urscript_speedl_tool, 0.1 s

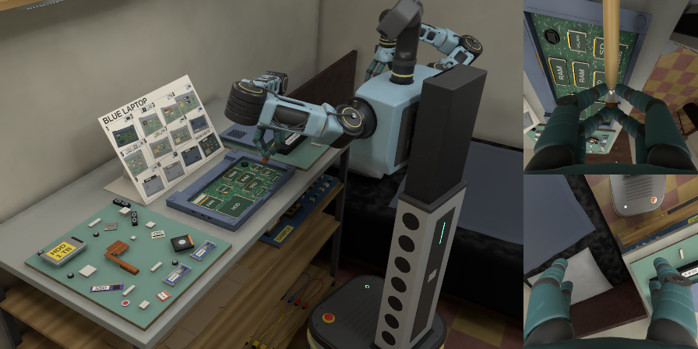R 440 697 1748, 0 100 0, -85 0 -53, 112, tips 19 -66 131, 19 66 131, -19 66 131, -19 -66 131. L 17 798 1407, -10 97 -23, 92 0 -38, 6, tips 19 12 131, 19 -10 131, -19 -5 130, -19 5 130. Base. Camera 1740, 0 53 85, 100 0 0

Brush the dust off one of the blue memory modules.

speedl(in_tool([0.001, 0.004, -0.001, 0.00, 0.00, 0.00]), a=5) # right
rq_move(0) # right
set_thumb([0.000, 0.000, 0.000]) # right
set_index([0.000, 0.000, 0.000]) # right
set_middle([0.000, 0.000, 0.000]) # right
set_ring([0.000, 0.000, 0.000]) # right
speedl(in_tool([-0.263, -0.005, 0.051, 0.04, 0.31, 0.12]), a=5) # left
rq_move(255) # left
set_thumb([0.000, 0.000, 0.000]) # left
set_index([0.000, 0.000, 0.000]) # left
set_middle([0.000, 0.000, 0.000]) # left
set_ring([0.000, 0.000, 0.000]) # left
set_base([0.000, 0.000, 0.00])
